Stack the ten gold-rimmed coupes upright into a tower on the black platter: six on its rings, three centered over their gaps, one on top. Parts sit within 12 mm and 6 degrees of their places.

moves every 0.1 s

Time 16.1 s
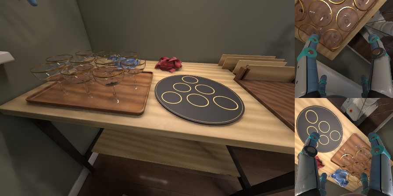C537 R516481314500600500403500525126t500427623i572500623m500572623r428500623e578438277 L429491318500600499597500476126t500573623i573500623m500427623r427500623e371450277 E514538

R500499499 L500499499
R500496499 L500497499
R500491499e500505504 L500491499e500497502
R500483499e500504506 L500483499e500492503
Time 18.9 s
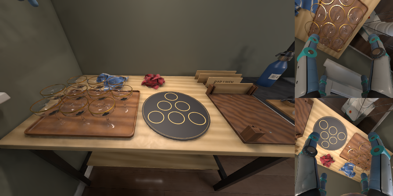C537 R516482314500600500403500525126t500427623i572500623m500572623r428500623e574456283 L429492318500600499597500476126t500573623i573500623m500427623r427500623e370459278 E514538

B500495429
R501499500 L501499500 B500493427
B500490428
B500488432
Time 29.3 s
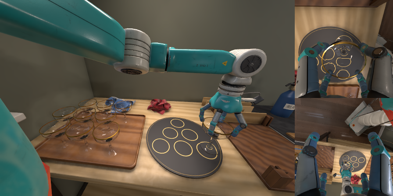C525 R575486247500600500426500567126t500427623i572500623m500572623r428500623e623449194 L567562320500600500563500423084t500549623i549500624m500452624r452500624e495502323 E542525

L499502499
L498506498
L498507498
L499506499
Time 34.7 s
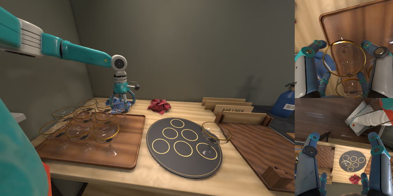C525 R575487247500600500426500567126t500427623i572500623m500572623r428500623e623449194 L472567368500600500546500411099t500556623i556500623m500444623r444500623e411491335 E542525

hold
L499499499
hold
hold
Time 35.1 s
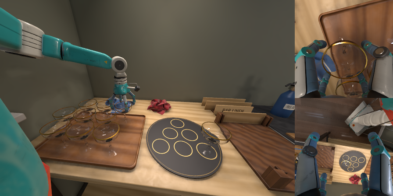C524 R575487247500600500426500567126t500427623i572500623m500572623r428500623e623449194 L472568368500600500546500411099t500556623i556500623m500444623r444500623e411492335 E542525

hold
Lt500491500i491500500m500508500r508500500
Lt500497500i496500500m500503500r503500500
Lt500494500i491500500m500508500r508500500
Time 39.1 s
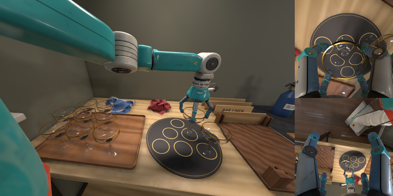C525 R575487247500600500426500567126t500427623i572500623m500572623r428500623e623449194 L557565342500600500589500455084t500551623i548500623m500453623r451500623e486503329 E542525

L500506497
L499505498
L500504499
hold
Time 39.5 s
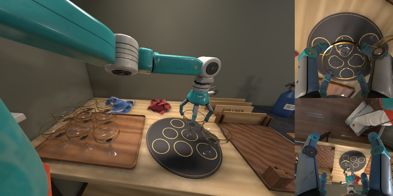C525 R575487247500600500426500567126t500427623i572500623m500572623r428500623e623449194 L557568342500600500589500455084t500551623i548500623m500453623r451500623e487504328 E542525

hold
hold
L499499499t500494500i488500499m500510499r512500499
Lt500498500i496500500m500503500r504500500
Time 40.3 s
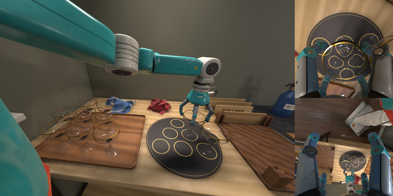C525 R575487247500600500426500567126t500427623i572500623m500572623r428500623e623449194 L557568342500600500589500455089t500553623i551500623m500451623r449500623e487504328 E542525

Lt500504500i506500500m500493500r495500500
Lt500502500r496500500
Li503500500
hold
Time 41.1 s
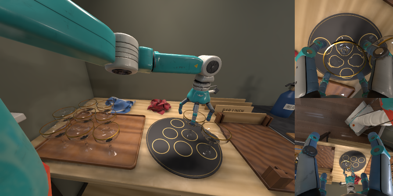C525 R575487247500600500426500567126t500427623i572500623m500572623r428500623e623449194 L557566342500600500589500455099t500556623i556500623m500444623r444500623e486503329 E542525

L496476498499500500500e494495506
L484473496499501500500
L469474492500502500500
L457481490500503500500
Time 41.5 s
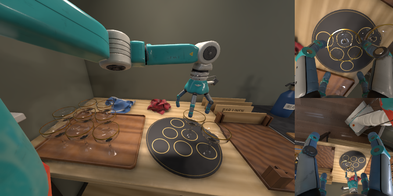C524 R575486247500600500426500567126t500427623i572500623m500572623r428500623e623449194 L553556341500600500589500454099t500556623i556500623m500444623r444500623e478501334 E542525

L451491488500504500500
L449497487500504501500
L449499487500504501500
L448499487499504500500
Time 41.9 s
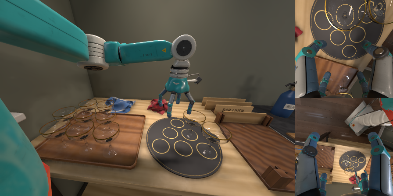C524 R575486247500600500426500567126t500427623i572500623m500572623r428500623e623449194 L532553336500600500586500449099t500556623i556500623m500444623r444500623e457502340 E542525

L448499487499503500500e451502502
L449499487500503501500e452500499
L449499488500504501500
L449499488499504501500
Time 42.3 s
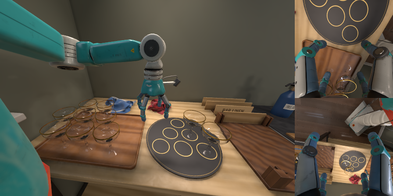C524 R575486247500600500426500567126t500427623i572500623m500572623r428500623e623449194 L510553331501600500583500445099t500556623i556500623m500444623r444500623e435502340 E542525

L449500487499503500500
L449501487500503500500
L450503487500504500500
L451507488500504501500
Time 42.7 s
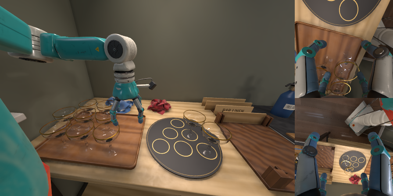C524 R575487247500600500426500567126t500427623i572500623m500572623r428500623e623449194 L485554325501600500580499440099t500556623i556500623m500444623r444500623e413494336 E542525

L453510489500503501500
L461513491499503500500
L471514493
L484509496500501500500
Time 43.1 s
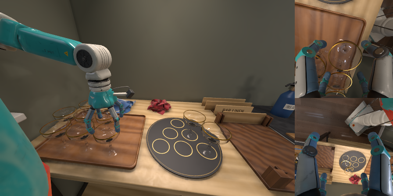C524 R575487247500600500426500567126t500427623i572500623m500572623r428500623e623449194 L470559321501600499577499437099t500556623i556500623m500444623r444500623e399485329 E542525

L494503498
hold
hold
L500507499
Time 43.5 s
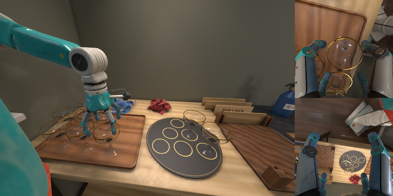C524 R575487247500600500426500567126t500427623i572500623m500572623r428500623e623449194 L467561320500600500577499436099t500556623i556500623m500444623r444500623e398484328 E542525

L500515498
L500516498
L500513499501500501500
L500507500
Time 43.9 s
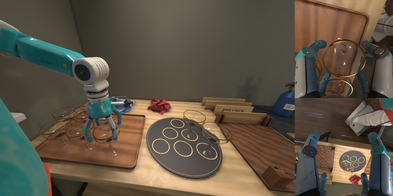C524 R575487247500600500426500567126t500427623i572500623m500572623r428500623e623449194 L467566320500600500577500436099t500556623i556500623m500444623r444500623e399490328 E542525

hold
L499499500
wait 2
L500499499
Lt500493500i492500500m500508500r508500500
Li489500500m500511500r511500500
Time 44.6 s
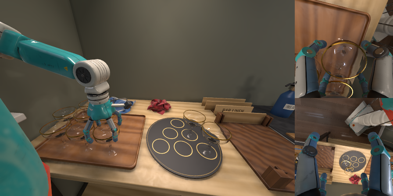C524 R575487247500600500426500567126t500427623i572500623m500572623r428500623e623449194 L467568320500600500577501436096t500555623i555500623m500445623r446500623e399491328 E542525

Li490500500m500510500r505500500
Lt500493500i501500500m500505500r505500500
Lt500501500i496500500
Lt500498500i490500500m500509500r511500500
Lt500494500i483500499m500514499r515500499
Lt500492500
L500496500
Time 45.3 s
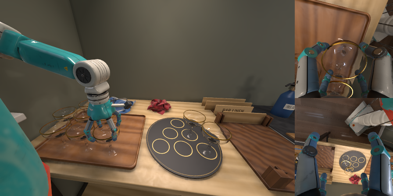C524 R575487247500600500426500567126t500427623i572500623m500572623r428500623e623449194 L467568320500600500577501436084t500550623i549500623m500453623r452500623e399491328 E542525

L500492499
L503485499r515500499
L507477499
L517472500499502500500
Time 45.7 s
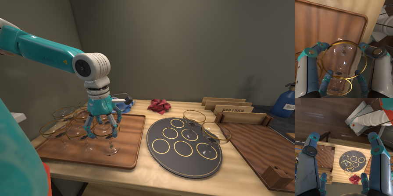C524 R575487247500600500426500567126t500427623i572500623m500572623r428500623e623449194 L468564320500600500577501436084t500550624i549500623m500453623r452500623e400488329 E542525

L530470501499506500500
L541477501500509500500
L549488501500510500500
L552497500500510500500
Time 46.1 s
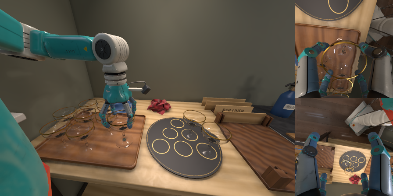C524 R575487247500600500426500567126t500427623i572500623m500572623r428500623e623449194 L485554321499600500569500428084t500550624i549500623m500453623r452500623e415496336 E542525

L553502500500509499500
L553505500500509499500i485501499r515501499
L552507500500510500500i485501499r515501499
L552508501500510500500i485501499r515501499
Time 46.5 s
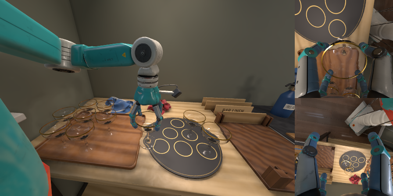C524 R575487247500600500426500567126t500427623i572500623m500572623r428500623e623449194 L508556321499600499558500419084t500550624i549500623m500453623r452500623e438505339 E542525

L552508501500510499500i485501499r515501499
L551508500501509499500i485502499r515502499
L549508500501509499500i485502499r515502499
L543507500500508499500i485502499r515502499
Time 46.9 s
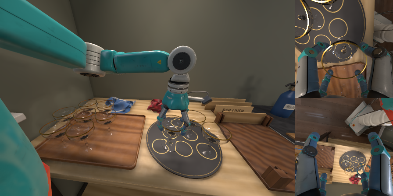C525 R575487247500600500426500567126t500427623i572500623m500572623r428500623e623449194 L531561321499600500546500411084t500550624i549500623m500453623r452500623e460508337 E542525

L535506500500507499500i485502499r515502499
L522503500500504499500i485502499r515502499
L509500499i485502499r515502499
Li485502499r515502499
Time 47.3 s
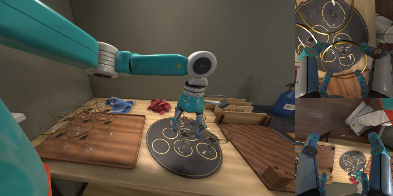C525 R575487247500600500426500567126t500427623i572500623m500572623r428500623e623449194 L541563321500600499540499408084t500550624i549500623m500453623r452500623e470508335 E542525

Li485502499r515502499
Li485502499r515502499
L501500501i485502498r515502498
L503504503i485502498r515502498
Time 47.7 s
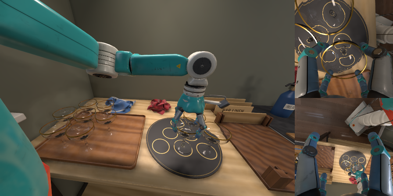C525 R575487247500600500426500567126t500427623i572500623m500572623r428500623e623449194 L541563322500600499540499408084t500550624i549500623m500453623r452500623e470508335 E542525

L503506503i485503499r515503499
L502507501501501500500i485503499r515503499
L501506500i485503499r515503499
L500505499i485503499r515503499
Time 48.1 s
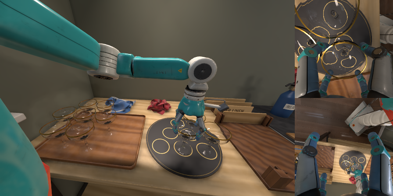C525 R575487247500600500426500567126t500427623i572500623m500572623r428500623e623449194 L543567322500600500539500408084t500550624i549500623m500453623r452500623e471509334 E542525

L500503500i485503499r515503499
Li485503499r515503499
L499499499i485503499r515503499
Li485503499r515503499
Li485503499r515503499
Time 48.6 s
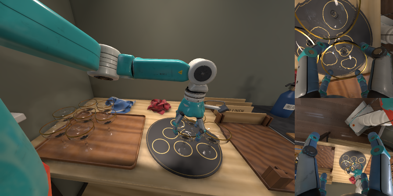C525 R575487247500600500426500567126t500427623i572500623m500572623r428500623e623449194 L543568322500600500539500408084t500550624i549500623m500453623r452500623e471509334 E542525

Lt500496500i493502500m500506500r507502500
Lt500499500i500500501m500500501r500500501
L499500500t500502500i501500500m500499500r499500500
Lt500503500i502500500m500498500r497500500
Lt500504500i503500500m500497500r496500500
Lt500505500i505500500m500493500r494500500
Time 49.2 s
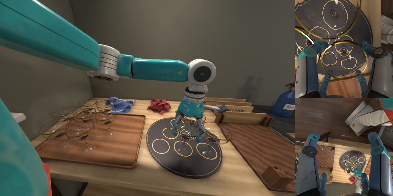C525 R575487247500600500426500567126t500427623i572500623m500572623r428500623e623449194 L543568323500600500539500408091t500554624i552500624m500450624r448500624e471509334 E542525

Lt500503500
Lm500495499
hold
hold
L500495499
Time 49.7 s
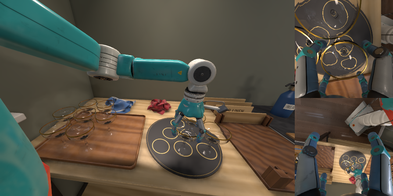C525 R575487247500600500426500567126t500427623i572500623m500572623r428500623e623449194 L543568323500600500539500408099t500556624i556500624m500444623r445500624e471509334 E542525

L500489499
L499482499
L497476500
L488472502500498500500
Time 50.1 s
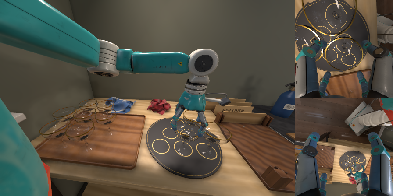C524 R575487247500600500426500567126t500427623i572500623m500572623r428500623e623449194 L542560323500600500540500408099t500556624i556500624m500444623r445500624e471506335 E542525

L471472506500497501500
L456479510500496501500
L448489512500495500500e450497510
L446495513500495500500
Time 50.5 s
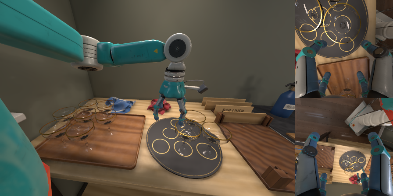C525 R575487247500600500426500567126t500427623i572500623m500572623r428500623e623449194 L526553327500600501545501411099t500556624i556500624m500444623r445500624e455503340 E542525

L446498513500495500500
L446498513500495500500
L446499513499495501500
L445499513499495501500
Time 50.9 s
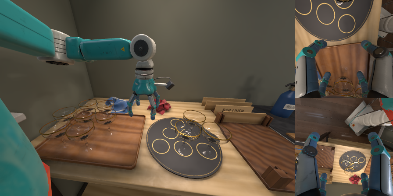C524 R575486247500600500426500567126t500427623i572500623m500572623r428500623e623449194 L500553334500600500552500415099t500556624i556500624m500444623r445500624e431498340 E542525

L446498513500496500500
L446498513500496500500
L446500513500495500500
L446504513500495500500
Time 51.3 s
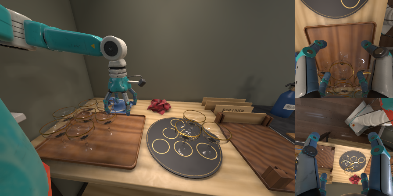C524 R575486247500600500426500567126t500427623i572500623m500572623r428500623e623449194 L476553340500600500558500419099t500556624i556500624m500444623r445500624e408486334 E542525

L448507513500495500500
L454511512500495500500
L462515510500496501500
L475513506
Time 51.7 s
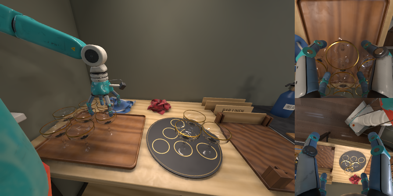C524 R575486247500600500426500567126t500427623i572500623m500572623r428500623e623449194 L458559344500600500563500422099t500556624i556500624m500444623r445500624e396474327 E542525

L489506503500499500500
hold
hold
L500508500
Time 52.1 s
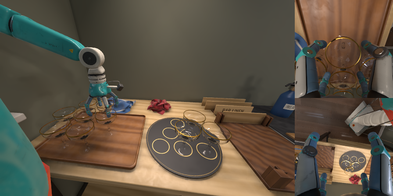C524 R575487247500600500426500567126t500427623i572500623m500572623r428500623e623449194 L456560345500600500563500423099t500556624i556500624m500444623r445500624e395473326 E542525

L500517501
L499518502
L500514501
L500508499
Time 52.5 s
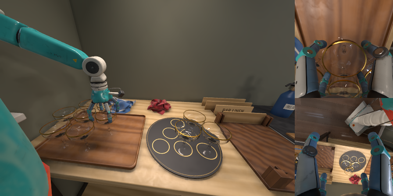C524 R575487247500600500426500567126t500427623i572500623m500572623r428500623e623449194 L456568345500600500563500423099t500556624i556500624m500444623r445500624e395479327 E542525

hold
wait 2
Lt500491499i493500499m500509500r507500499
Lt500488499i489500499m500512500r510500499
Lt500499500i499500500m500502501r500500499
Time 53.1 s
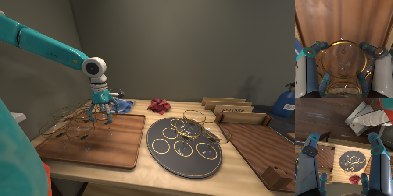C524 R575487247500600500426500567126t500427623i572500623m500572623r428500623e623449194 L456568345500600500563500423090t500552623i552500623m500448623r448500623e395480327 E542525

Lt500499500i496500500m500505500r503500500
Lt500494500i490500500m500511500r508500500
Lt500490500i486500500m500515499r514500500
L500496500m500513499r512500500
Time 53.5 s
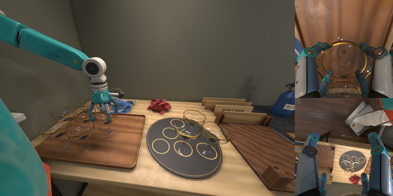C524 R575487247500600500426500567126t500427623i572500623m500572623r428500623e623449194 L456568345500600500563500423084t500550623i549500623m500452623r452500623e395480327 E542525

L500492500
L504486499
L511480498
L522474497500499500500
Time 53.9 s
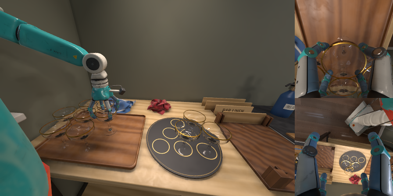C524 R575486247500600500426500567126t500427623i572500623m500572623r428500623e623449194 L459563345500600500563500423084t500549623i549500623m500452623r452500623e396478327 E542525

L533471497500497500500
L541474498500495500500
L547481500500495500500
L551491502500495500500
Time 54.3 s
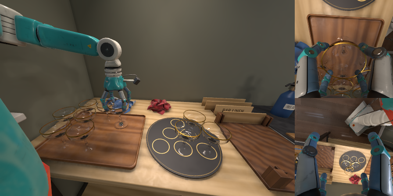C524 R575486247500600500426500567126t500427623i572500623m500572623r428500623e623449194 L476553345500600500568500427084t500549623i549500623m500452623r452500623e406485333 E542525

L552502502500495500500
L553508501500495499500
L553509501500495499500
L552509501500495500500
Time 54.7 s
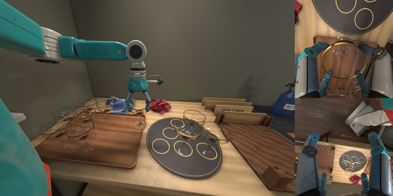C525 R575487247500600500426500567126t500427623i572500623m500572623r428500623e623449194 L496555345500600500573500431084t500549623i549500623m500452623r452500623e427498340 E542525

L552509501500495500500
L551509500501495499500
L550509500501495499500
L544508500500496499500
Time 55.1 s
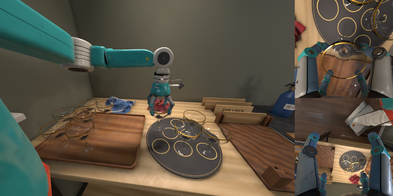C525 R575487247500600500426500567126t500427623i572500623m500572623r428500623e623449194 L521561346500600500578500438084t500549623i549500623m500452623r452500623e449504340 E542525

L535506500500497500500
L523503499
L509500499501499499500
hold
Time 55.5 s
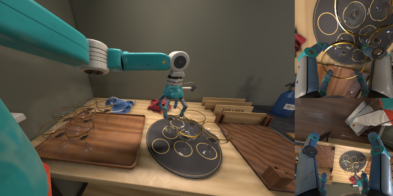C525 R575487247500600500426500567126t500427623i572500623m500572623r428500623e623449194 L532563346500600500580500440084t500549623i549500623m500452623r452500623e460505338 E542525

hold
hold
hold
L502501497
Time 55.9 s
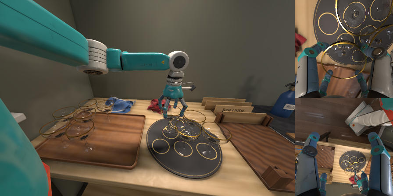C525 R575487247500600500426500567126t500427623i572500623m500572623r428500623e623449194 L532563346500600500580500440084t500549623i549500623m500452623r452500623e460506338 E542525

L503505495
L503507495
L501507497
L500505499
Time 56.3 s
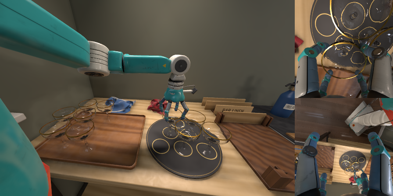C524 R575487247500600500426500567126t500427623i572500623m500572623r428500623e623449194 L533566345500600500580500440084t500549623i549500623m500452623r452500623e461507337 E542525

L500503499
L500501499
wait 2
Lt500496500i494500500m500506500r505500500
Lt500499500i500500501m500500501r500500501
Lt500502500i501500500m500498500r498500500
